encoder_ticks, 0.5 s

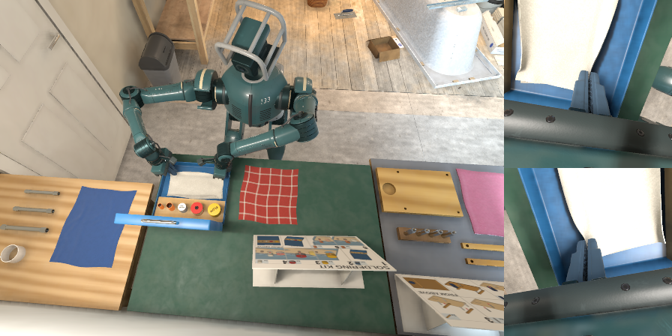R joints 102 74 -95 109 -72 87 -58, 406 -315 881, -2 26 -97, 100 5 0, 2. L joints 121 0 -115 93 -55 52 -9, 395 -117 882, 2 -27 -96, -100 -6 -1, 2. Torso joints 259. Base. Camera 848 110 1899, -44 -7 -89, -13 99 -1
3210,2890,964,3283,1228,3041,1386,2,3429,2049,740,3102,1426,2638,1944,2,259,0,0,2048

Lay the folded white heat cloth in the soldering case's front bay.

3192,2918,958,3318,1216,3015,1386,0,3426,2040,726,3130,1408,2606,1973,0,259,0,0,2048
